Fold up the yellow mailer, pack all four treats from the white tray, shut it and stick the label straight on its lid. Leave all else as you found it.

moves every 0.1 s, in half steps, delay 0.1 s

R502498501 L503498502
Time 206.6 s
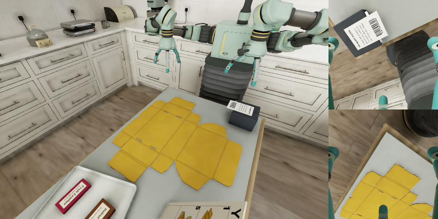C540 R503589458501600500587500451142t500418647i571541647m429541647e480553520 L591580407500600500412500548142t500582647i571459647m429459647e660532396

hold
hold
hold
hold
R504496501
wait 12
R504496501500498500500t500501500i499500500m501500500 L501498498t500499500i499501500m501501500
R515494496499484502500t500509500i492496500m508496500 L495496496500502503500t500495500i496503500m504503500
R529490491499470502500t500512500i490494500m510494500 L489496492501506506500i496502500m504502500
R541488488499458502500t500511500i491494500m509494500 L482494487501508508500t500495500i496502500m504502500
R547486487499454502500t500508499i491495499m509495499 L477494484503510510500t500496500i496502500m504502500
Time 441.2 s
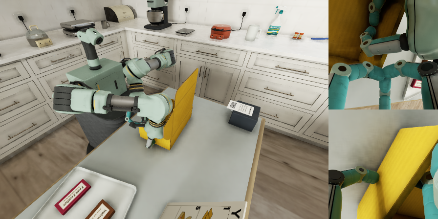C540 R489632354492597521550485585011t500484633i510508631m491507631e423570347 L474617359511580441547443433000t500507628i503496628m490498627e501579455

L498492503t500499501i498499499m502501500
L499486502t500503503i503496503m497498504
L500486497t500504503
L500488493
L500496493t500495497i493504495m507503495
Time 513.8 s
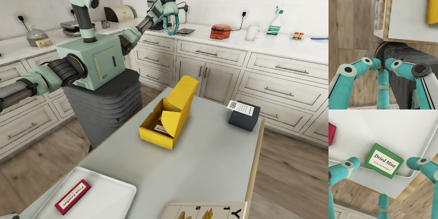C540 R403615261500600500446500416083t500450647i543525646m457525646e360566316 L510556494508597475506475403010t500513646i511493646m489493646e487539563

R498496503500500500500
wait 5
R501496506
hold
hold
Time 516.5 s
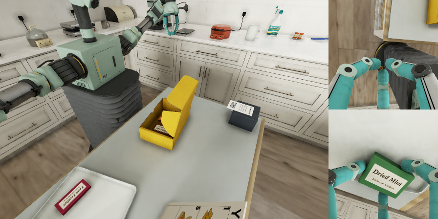C540 R403629262487599504447496415064t500461646i535520646m465520646e366568314 L510556494508597475506475403010t500513646i511493646m489493646e487539563

hold
Ri483492495
Rt500506498i482494495m517495495
Rt500503499i485497496m514498496
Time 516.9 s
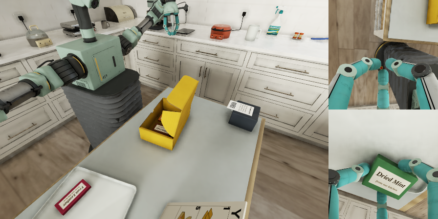C540 R403629262487599504447496415053t500469645i533516646m468515646e366568314 L510556494508597475506475403010t500513646i511493646m489493646e487539563

Rt500501499i487499497m513500497
Rt500500499i488500498m511500498
Rt500499500m511500498
Rt500502500i485498496m514498497
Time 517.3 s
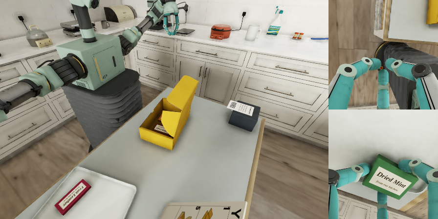C540 R403629262487599504447496415054t500468645i533516646m468516646e366568314 L510556494508597475506475403010t500513646i511493646m489493646e487539563

R499480502t500506499i485494496m514494496
R499452502
R507424515500504500500t500504499i486494496
R521410535498510499500t500502499i487496497m513496497
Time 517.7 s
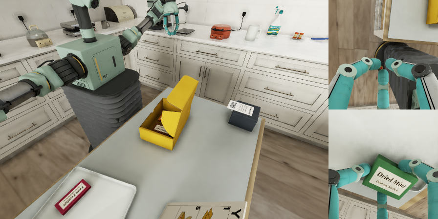C540 R403627262487599504447497415054t500469645i533516646m467516646e366567314 L510556494508597475506475403010t500513646i511493646m489493646e487539563

R542418565497520498500t500501499i489497497m511497497
R559438589495528496500t500501500m510498498
R571456606495532496500m511498497
R576468614495534496500t500504499i487496496m514497496
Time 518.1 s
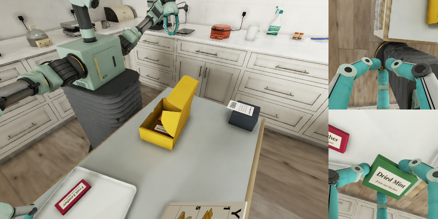C540 R409614270489599504439496421054t500468645i533516646m467516646e364564315 L510556494508597475506475403010t500513646i511493646m489493646e487539563

R579470616496536495500i487496497
R579472616496536495500i487497497m513497497
R579472616496536495500t500503499m512497497
R579474616496536495500
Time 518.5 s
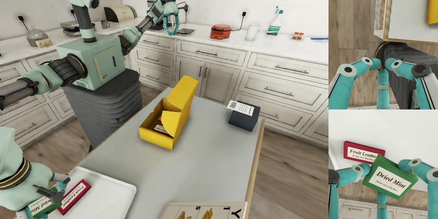C540 R422609289492600502424495435054t500469645i533516646m467516646e364563315 L510556494508597475506475403010t500513646i511493646m489493646e487539563

R579478616497536493500
R582482616497536493500
R583488614497536493500e564476497
R583492614499536494500
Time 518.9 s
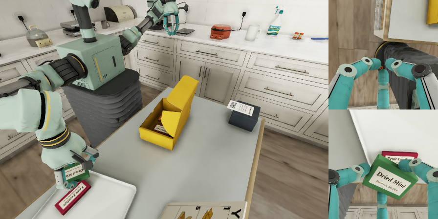C540 R436606308495600501412496452054t500469645i533516646m467516646e371561314 L510556494508597475506475403010t500513646i511493646m489493646e487539563

R584496613499536494500
R585498611499536494500
R587502612497536493500i487498497m513498497
R587502612499538492500
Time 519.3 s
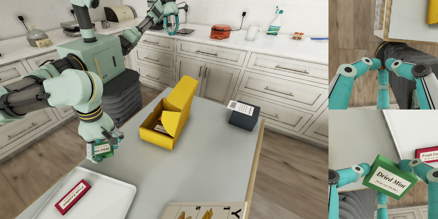C540 R451605326497600500404498471054t500469645i533516646m467516646e384557314 L510556494508597475506475403010t500513646i511493646m489493646e487539563

R587502612499538492500
R585502611500538493500
R585502611500536493500i486497497m513497497
R584502613500536493500
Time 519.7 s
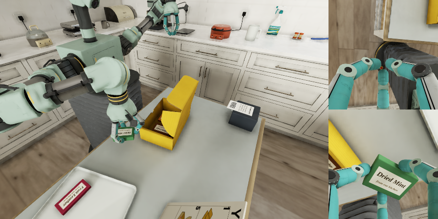C540 R466606345501600499400501492054t500469645i533516646m467516646e402556316 L510556494508597475506475403010t500513646i511493646m489493646e487539563

R585500611500536493500
R584500613500536493500
R582500611500536493500i486498497
R582502611500536493500
